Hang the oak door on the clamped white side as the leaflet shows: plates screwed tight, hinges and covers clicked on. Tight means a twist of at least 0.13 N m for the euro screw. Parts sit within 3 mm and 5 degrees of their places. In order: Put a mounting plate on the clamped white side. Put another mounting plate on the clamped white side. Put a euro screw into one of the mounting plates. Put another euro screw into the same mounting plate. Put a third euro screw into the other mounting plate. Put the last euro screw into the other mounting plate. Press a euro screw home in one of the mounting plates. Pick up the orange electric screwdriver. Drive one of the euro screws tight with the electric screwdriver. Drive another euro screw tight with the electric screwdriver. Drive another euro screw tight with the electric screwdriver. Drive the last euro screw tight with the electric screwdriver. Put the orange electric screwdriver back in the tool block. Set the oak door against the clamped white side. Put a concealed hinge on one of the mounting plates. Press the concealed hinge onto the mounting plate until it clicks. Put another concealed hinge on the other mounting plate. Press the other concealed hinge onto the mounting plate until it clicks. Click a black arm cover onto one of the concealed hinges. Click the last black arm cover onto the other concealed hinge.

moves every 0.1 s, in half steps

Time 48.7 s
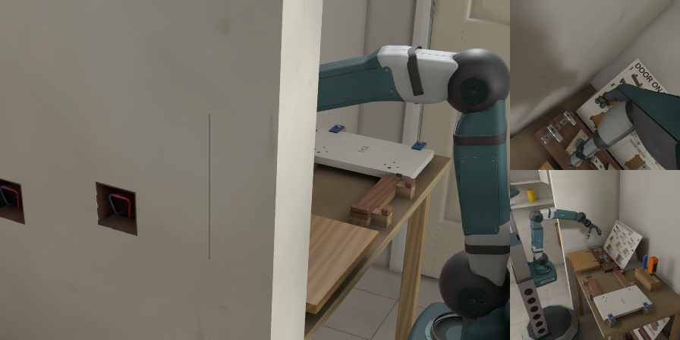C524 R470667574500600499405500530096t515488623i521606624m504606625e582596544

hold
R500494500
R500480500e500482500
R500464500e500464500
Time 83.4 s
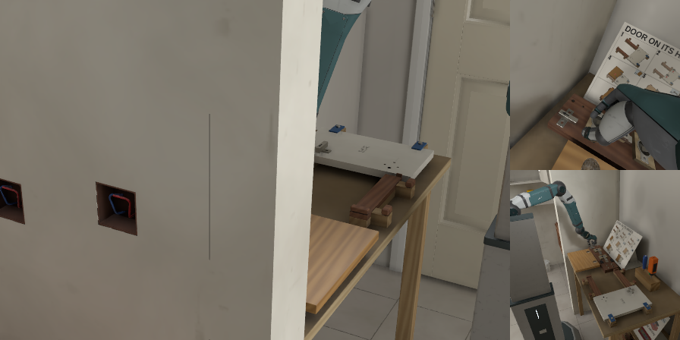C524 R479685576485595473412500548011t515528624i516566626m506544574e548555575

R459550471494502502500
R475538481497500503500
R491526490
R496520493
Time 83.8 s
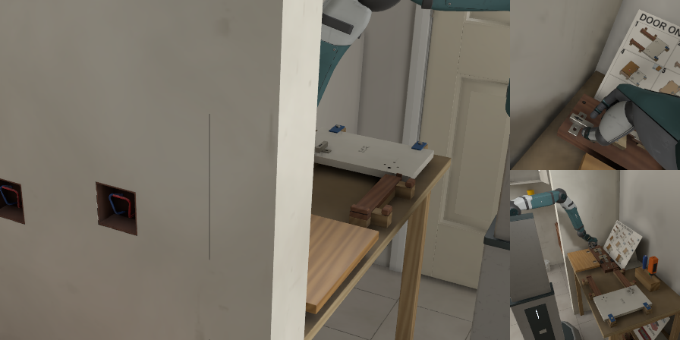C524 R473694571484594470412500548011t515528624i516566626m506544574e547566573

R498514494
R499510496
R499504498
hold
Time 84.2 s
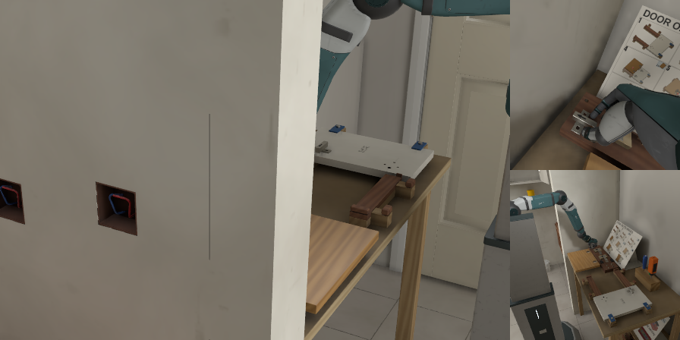C524 R473696570484594470412500548011t515528624i516566626m506544574e546568573

hold
Rt500504500i500494500
hold
R500500500t500504500i500494500
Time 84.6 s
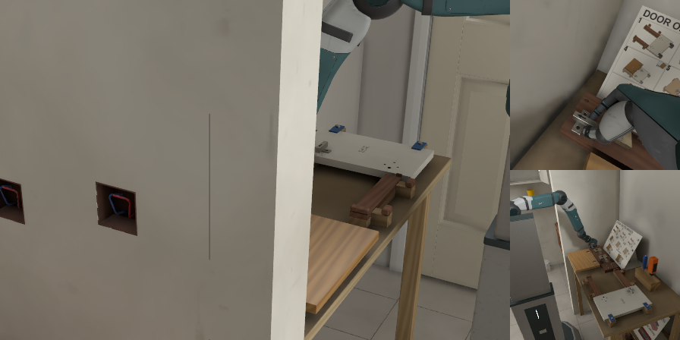C524 R473696570484594470412500548006t515532624i516561626m506544574e546568573

Rt500504500i501494500
Rt500504500i501494500
Rt500504500i501493499
Rt500502499i501495498
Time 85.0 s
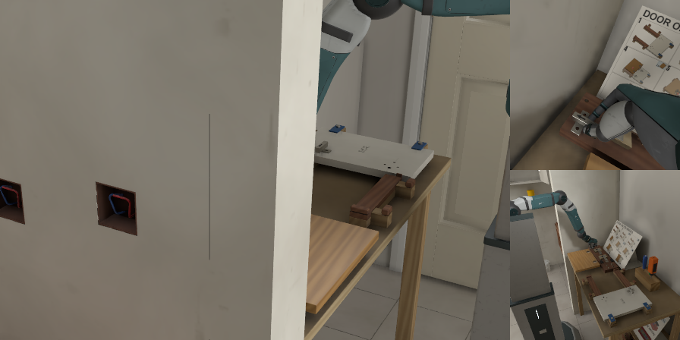C524 R473696570484594470412500548002t516534625i516558626m506544574e546568573

Rt500508497i501490496m500500498
Rt501514495i502485494m500500497
Rt501515495m500500497
Ri503485494m500500497
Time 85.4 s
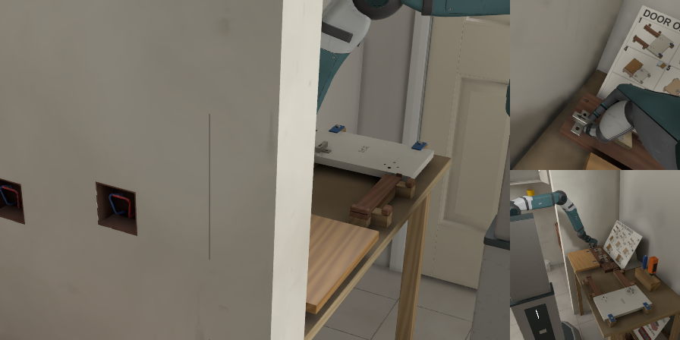C524 R473696570484594470412500548000t515535624i516556626m506544571e546568573

R500492500m500500497
R500484500m500500497
R502480499m500500497
R504476499
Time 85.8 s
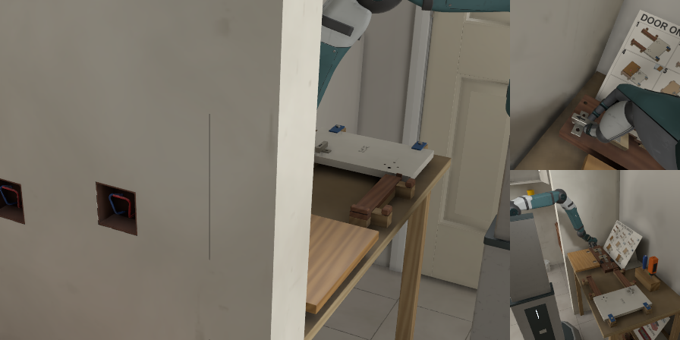C524 R473693570484594470412500548000t515535624i517556625m507544567e546566573

R510460497t502514495m500500497
R520446498
R543458497502498499500
R565480494t503515495m500501497
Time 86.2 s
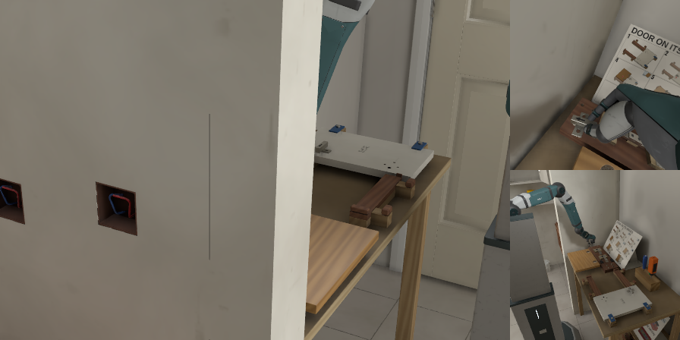C524 R480684570484594471412499547000t515535624i517556625m507544565e548555573

R575494492
R575498492
R577500492
R577498492
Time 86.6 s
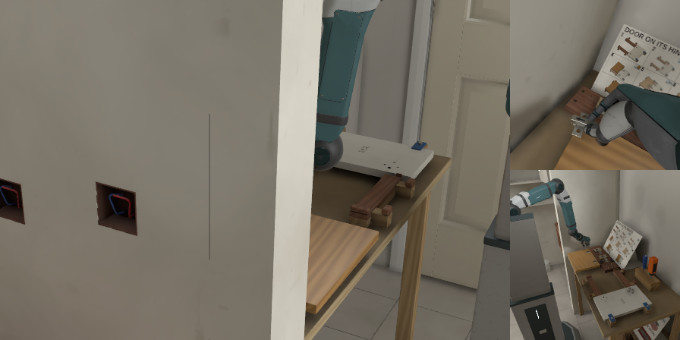C524 R494684569484594471412499547001t515535624i517556625m507545562e549550572

R577498492
R575498492
R565500492t504515495i501486495
R551500494
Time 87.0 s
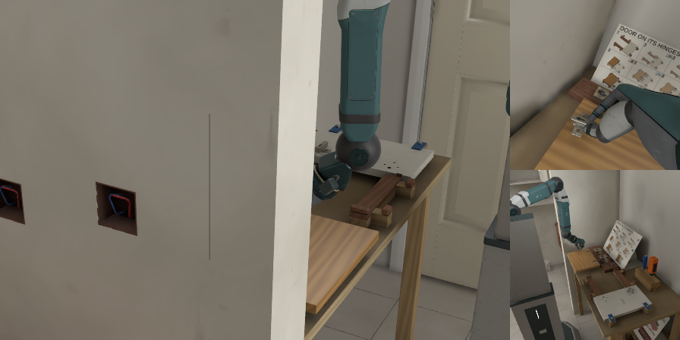C524 R509683568484594471412499547001t515535624i517556625m507545562e550547572

R526500496
R508500498
hold
hold
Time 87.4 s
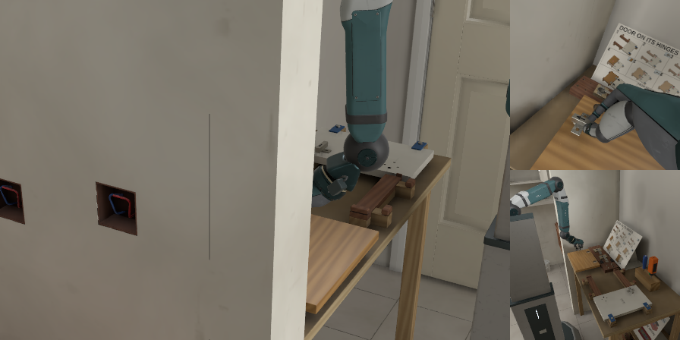C524 R513683567484594471412500547001t516535624i516556626m507545562e550547572

R500500500 B499500500
B494500500
B488500500
B481500500
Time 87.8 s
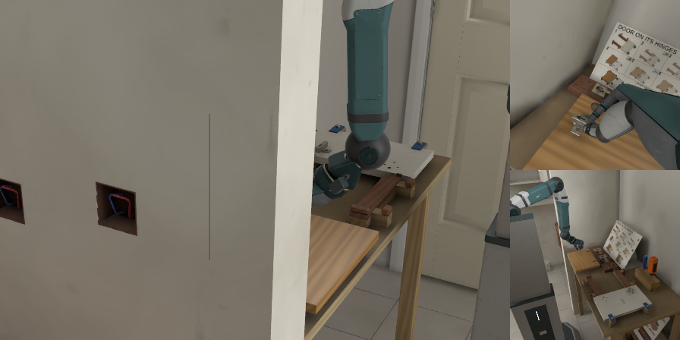C524 R514683570484594471412500547001t516535624i516556626m507545562e551547575

B475500500
B468500500
B462500500
B457500500
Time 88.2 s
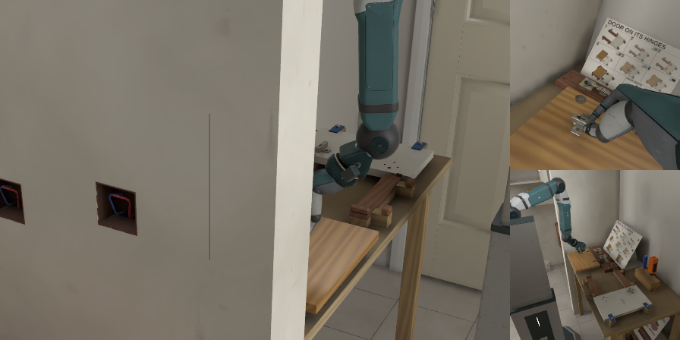C524 R521683583484594471412500547001t516535624i516556626m507545562e557547586

B452500500
B447500500
B442500500
B438500500
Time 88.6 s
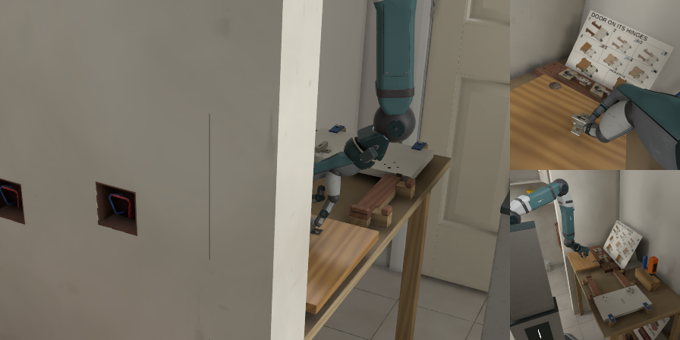C524 R531683604484594471412500547001t516535624i516556626m507545562e567547606

B434500500
B431500500
B430500501
B428500501
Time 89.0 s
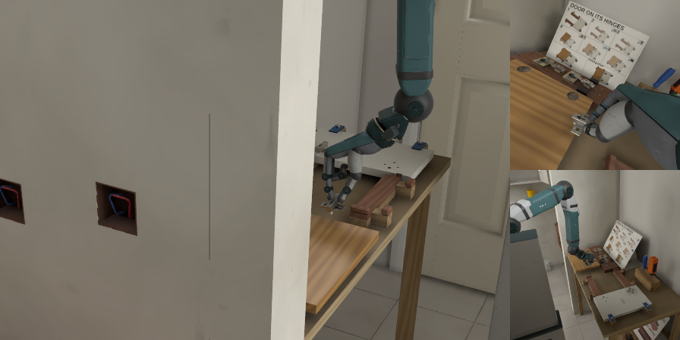C524 R545683630484594471412500547001t516535624i516556626m507545562e580547631

B426500500
B425500500
B425500500
B425500500
